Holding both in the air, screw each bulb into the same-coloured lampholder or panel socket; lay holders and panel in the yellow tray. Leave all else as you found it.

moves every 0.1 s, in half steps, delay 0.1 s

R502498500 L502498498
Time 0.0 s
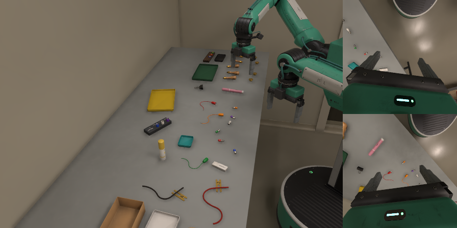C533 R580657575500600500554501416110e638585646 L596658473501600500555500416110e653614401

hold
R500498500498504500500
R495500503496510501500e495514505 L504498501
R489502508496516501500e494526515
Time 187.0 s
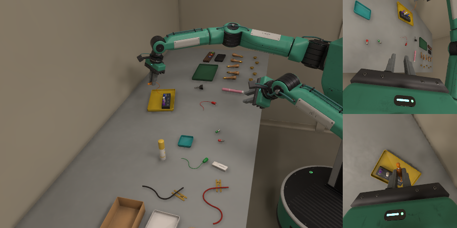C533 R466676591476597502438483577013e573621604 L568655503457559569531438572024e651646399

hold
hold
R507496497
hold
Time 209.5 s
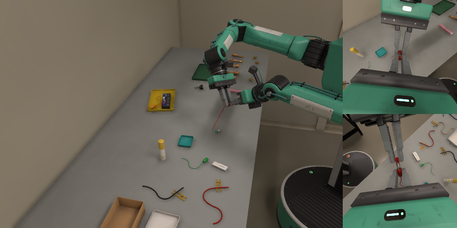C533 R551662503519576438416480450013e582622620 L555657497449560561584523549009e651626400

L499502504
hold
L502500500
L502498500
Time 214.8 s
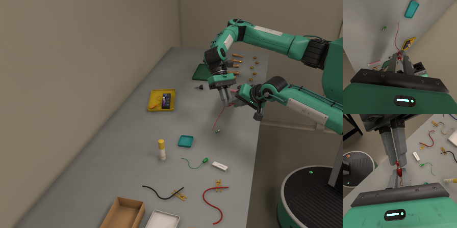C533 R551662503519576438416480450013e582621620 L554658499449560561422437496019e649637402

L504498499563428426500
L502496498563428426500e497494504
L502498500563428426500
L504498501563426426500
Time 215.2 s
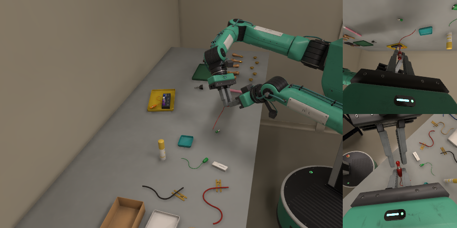C533 R551662503519576438416480450013e582621620 L554658499448560561427507432019e649635402

L504498501563428426500e497494504
L504498499563428426500
L502496498563426426500
L504498499563428426500e500492500
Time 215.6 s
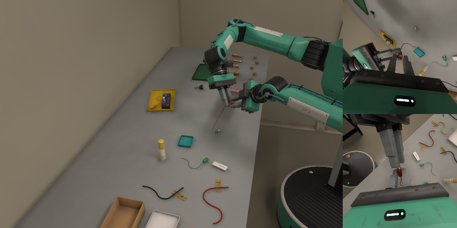C533 R551662503519576438416480450013e582622620 L554658499448560561480561423019e649634402

L504498501563428426500
L504498501563428426500
L504498501563426426500
L502498498563426426500e500488502
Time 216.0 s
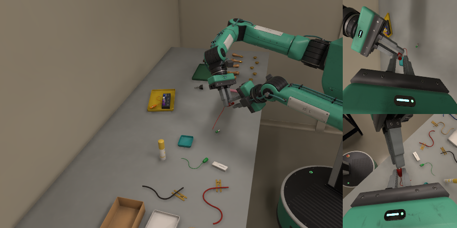C533 R551662503519576438416479450013e582621620 L554658499449560561559577474019e649632402

L502496498563428428500
L504498499563428428500e500486502
L504498501558432432500
L504498501537456455500
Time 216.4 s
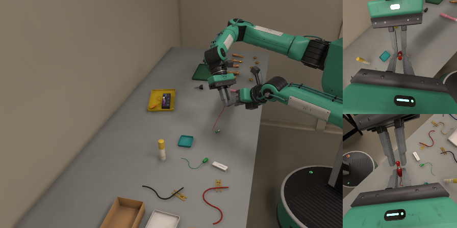C533 R551662503519576438416479450013e582621620 L554658499448560561585532541019e650629401

L502498500
L502498498502498498500
hold
L504498499500500502488
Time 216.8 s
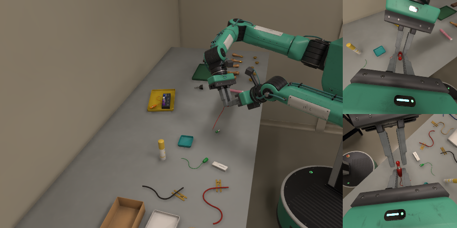C533 R551662503519576438416479450013e582621620 L554658499448560561582515555019e650627402

L504498501498502502500
L504498501493508509500
L502498500473532533500
L502498500451558558500e498516502
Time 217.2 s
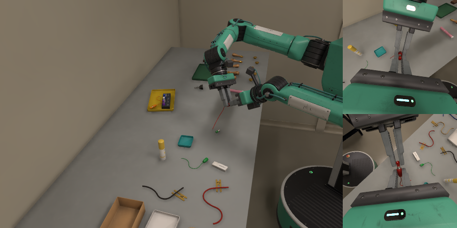C533 R551662503519576438416480450013e582621620 L554658499448560561584522550009e650627402

L502498500439572572497
L502496500437574574500
L502496500437574576500e498516502
L502498500437572576500
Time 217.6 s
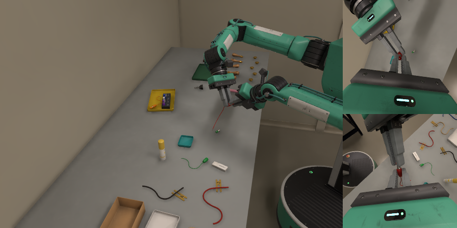C533 R550662503518576438416479450013e582621620 L554658499449560561569571487009e649631402

L504498501437572574500
L502498500437574574500e495514505
L502498500437574574500
L502498500437572576500
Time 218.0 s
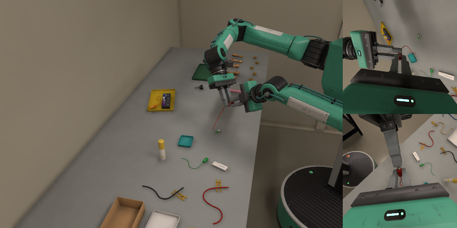C533 R550662503518576438416479450013e582621620 L554658499449560561504573431009e649633402

L502498500439572574500e497512504
L502498498437574574500
L502496500437572574500
L502496500437572576500e495506505
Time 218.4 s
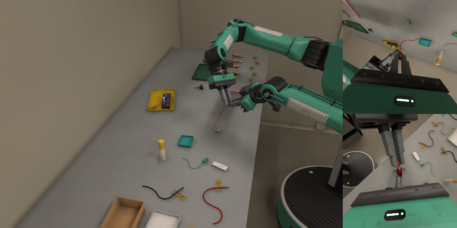C533 R551662503518576438416479450013e582622620 L554658499449560561443529423009e649635402

L502498500437574576500
L502498500437574576500e497502504
L502500500437572574500
L502496500439572574500
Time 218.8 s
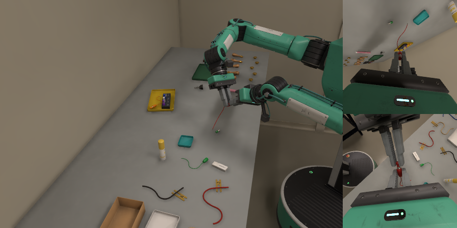C533 R551662503518576438416479450013e582621620 L554658499449560561415454474009e649636402

L502496500439572576500
L502498500439572576500e498506502
L502498500437572576500
L502498500437572574500
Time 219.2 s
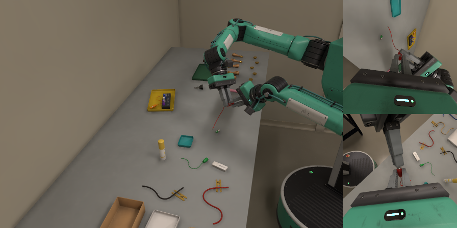C533 R551662503518576438416479450013e582621620 L554658499448560561448421534009e649638402

L502498500437572574500e497506504
L502498500439572574500
L502498500439574576500e500502500
L502498500441568570500
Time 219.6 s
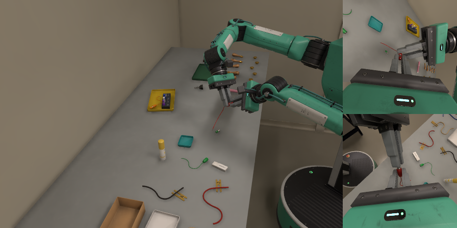C533 R551662503518576438416479450013e582621620 L554658499448560561529445579009e648638402

L504496501463544545500
hold
L502498500497502504500
hold
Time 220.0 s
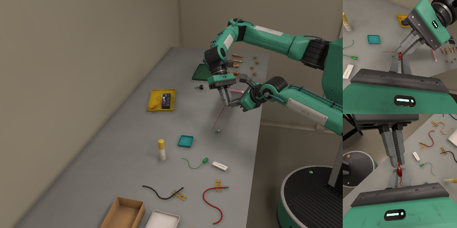C533 R551662503519576438416479450013e582621620 L554658499448560561560475576009e649638402

hold
L502498498502498498510
L502498498509492491500
L502498498529468468500
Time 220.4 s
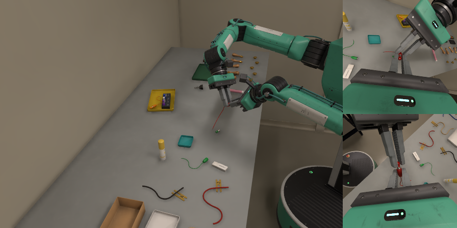C533 R551662503519576438416479450013e582621620 L554658499448560561560475576011e649638402

L504498501549442442500
L504498501561428428500e498496502
L504498501563426426500
L502498498563428426500
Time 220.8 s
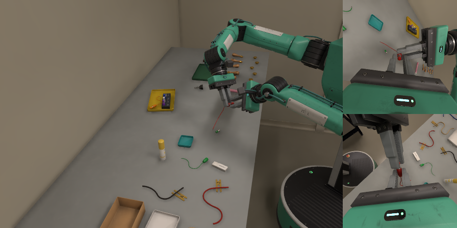C533 R551662503519576438416480450013e582621620 L554658499448560561506432573019e649638402

L502496498563428426500e498500502
L504498499563428426500
L504498501563426426500e498496502
L504498501563426426500
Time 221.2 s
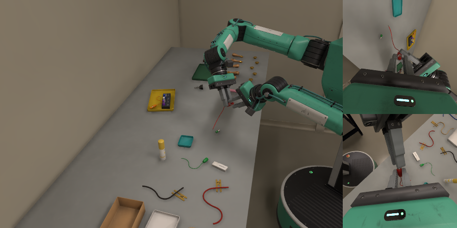C533 R551662503519576438416479450013e582621620 L554658499448560561438425522019e649637402

Re497502495 L502496500563428426500e498494502
L502498498563428426500
L502498498563428426500
L504498501561428426500e500496502
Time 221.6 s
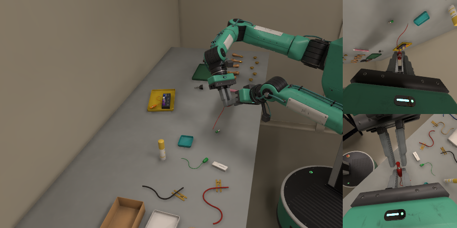C533 R551662503519576438416480450013e582621620 L553658499448560561415472455019e649636402

L504498501563428426500
L504496501563426426500
L504498499563426426500e500496500
L504498499563428426500
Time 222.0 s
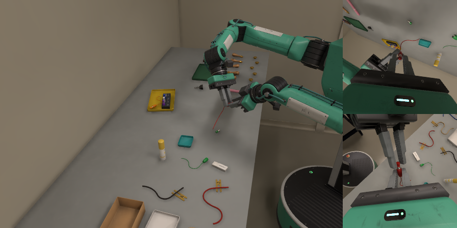C533 R551662503519576438416480450013e582622620 L554658499448560561455541421019e649635402

L502498498563428426500e497492504
L502498500563428426500
L502496500563428426500e500488502
L504498501563428426500
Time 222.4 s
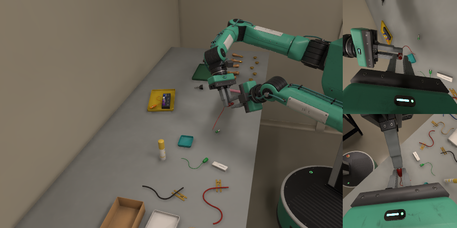C533 R551662503519576438416480450013e582621620 L554658499448560561527579445019e649633402

L504498499563426426500
L504498499563426426500
L504498499563428428500e497490504
L502498500563428428500
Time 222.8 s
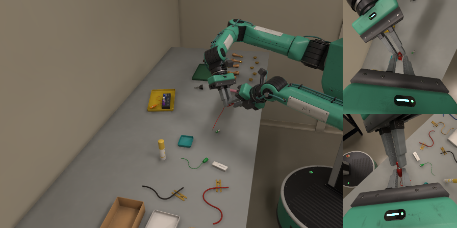C533 R551662503518576438416479450013e582621620 L554658499448560561580559509019e649631402

L502498500558432432500
L504496501536458457500
L504498499514484484500
L504498499
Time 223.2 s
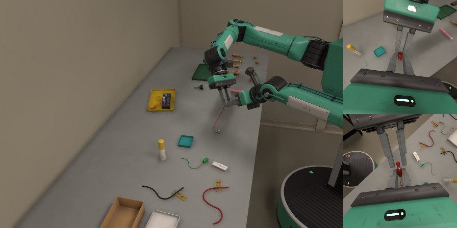C533 R551662503519576438416479450013e582622620 L554658499448560561582516554019e649629402

hold
L502498500498500500487
L502498500498502502500
L504498501493508509500e500500500
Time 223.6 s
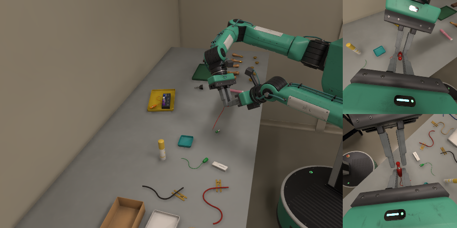C533 R551662503518576438416479450013e582622620 L554658499448561561582515555010e649629402

L504498499473532535500
L504498499451558558500
L502498498439570570496e498518502
L502498500437572574500
